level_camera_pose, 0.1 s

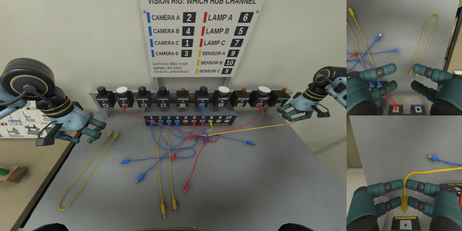R 551 422 368, -1 100 -1, -100 -1 0, 0, tips 19 -8 108, 19 8 108, -19 11 108, -19 -12 108. L -287 341 212, 0 100 -1, -100 0 0, 25, tips 19 21 109, 19 -21 109, -19 -21 109, -19 21 109. Base. Head 0 47. Camera 577, 0 73 68, 100 0 0
R638605342499600499400499500000t500500500i500500500m500500500r500500500 L428585303500600499400500500025t500500500i500500500m500500500r500500500 B500500500 E500500

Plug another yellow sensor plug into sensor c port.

R638605343501600500400501500000t500513490i500482484m500484486r500517485 L428585303500600499400500500026r500500499
